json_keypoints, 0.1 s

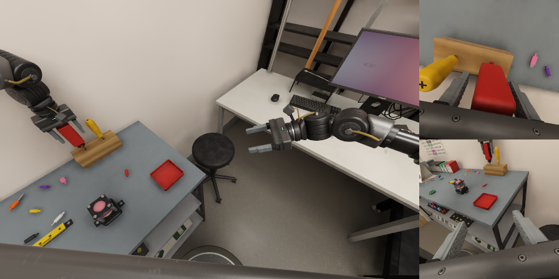R 503 -113 1084, -3 93 -38, 100 3 0, 78. L 525 609 1027, -1 0 -100, -80 61 1, 66. Base. Camera 128 6 1519, 64 5 -76, 7 -100 0
{"right": {"points": [506.3, -224.5, 1129.5, 454.2, -114.9, 1084.1, 552.1, -112.0, 1084.3]}, "left": {"points": [525.6, 608.4, 1146.8, 490.3, 634.8, 1027.1, 558.8, 582.7, 1026.4]}, "base": [0.0, 0.0, 0.000]}

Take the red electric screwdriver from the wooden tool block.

{"right": {"points": [506.2, -224.5, 1129.5, 454.0, -114.9, 1084.1, 552.0, -112.0, 1084.3]}, "left": {"points": [525.6, 608.3, 1147.3, 506.2, 622.6, 1027.5, 542.9, 594.7, 1027.1]}}
